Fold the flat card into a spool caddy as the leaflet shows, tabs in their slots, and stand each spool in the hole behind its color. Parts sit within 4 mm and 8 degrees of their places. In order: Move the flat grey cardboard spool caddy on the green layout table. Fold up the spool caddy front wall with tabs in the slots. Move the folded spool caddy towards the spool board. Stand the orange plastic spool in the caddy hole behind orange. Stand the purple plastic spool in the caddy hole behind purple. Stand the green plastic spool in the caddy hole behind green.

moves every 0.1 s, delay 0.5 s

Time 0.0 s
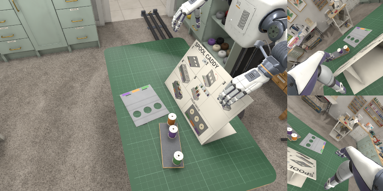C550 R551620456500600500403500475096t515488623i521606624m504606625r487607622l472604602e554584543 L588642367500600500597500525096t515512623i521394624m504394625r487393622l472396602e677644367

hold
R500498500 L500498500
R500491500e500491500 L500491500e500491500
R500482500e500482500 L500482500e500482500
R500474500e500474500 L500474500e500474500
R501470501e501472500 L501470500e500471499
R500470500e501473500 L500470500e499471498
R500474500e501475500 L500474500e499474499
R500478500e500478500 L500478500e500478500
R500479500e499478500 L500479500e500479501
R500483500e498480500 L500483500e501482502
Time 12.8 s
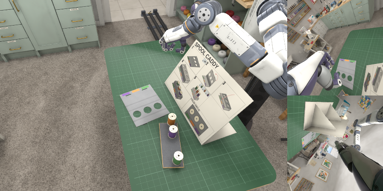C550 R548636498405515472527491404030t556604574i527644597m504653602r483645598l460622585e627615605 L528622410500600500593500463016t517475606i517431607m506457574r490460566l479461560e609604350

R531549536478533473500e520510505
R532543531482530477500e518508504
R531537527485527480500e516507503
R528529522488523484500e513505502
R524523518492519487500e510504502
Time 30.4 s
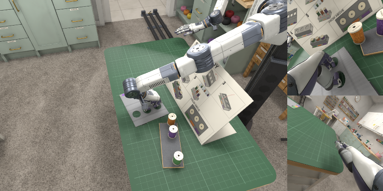C550 R578692540470596500404470501030t556604574i527644597m504653602r483645598l460622585e651630612 L510703396500600500410500456010t518474606i518441607m506457574r490460566l479461560e557624403

Lt500497500i500501500m500500499r500500499l500500499
Lt500496499i500502499m500500497r500500497l500500497
hold
L500506500500501500500m500500497r500500497l501500497
Lm500500497r500500497
Lm500500497l501499498
Lm500500497r499500497l500500498
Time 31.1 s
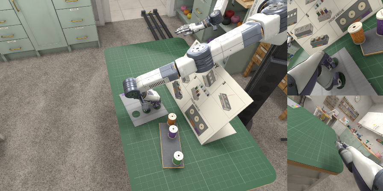C550 R578692540470596500404470501030t556604574i527644597m504653602r483645598l460622585e651630612 L510703396500600500410500456009t518473606i519443606m506457574r490460566l479461559e557624403

L500505500
R499500498 L500501500m500500497r500499498l500499498
R499501496 L500496499
R499501493 L500492500
R500501491 L500490500t500499499m500499499r499499499
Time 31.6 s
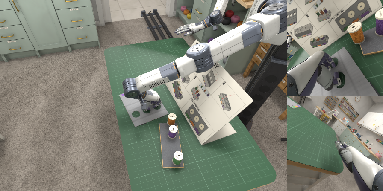C550 R578692540470596500404470501030t556604574i527644597m504653602r483645598l460622585e651630612 L510703396500600500410500457008t518472606i518442607m507457569r491460561l479460555e557625403

R501501488 L500491501t499500500m500499501
R502502486 L500494502500499500500r500500501l500500501
R501502485 L498496509500498500500i500502499m500500502
R501503484 L496497517500496500500t500499499m500500502l500500502
R501502485 L494496529500494500500t500498499i500503499r500500501
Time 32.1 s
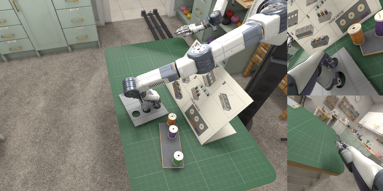C550 R577692538471596500404471501030t556604574i527644597m504653602r483645598l460622585e651630611 L510701396500600500410500457008t518472606i518442607m507457565r490459559l479459553e558623400

R501503485e487507491 L493497538500492500500
R501502485e487507491 L491498546500491500500
R500502485 L490499549500490500500e493498516
R501502485 L490499552500490500500
R501503485 L490499552500489500500
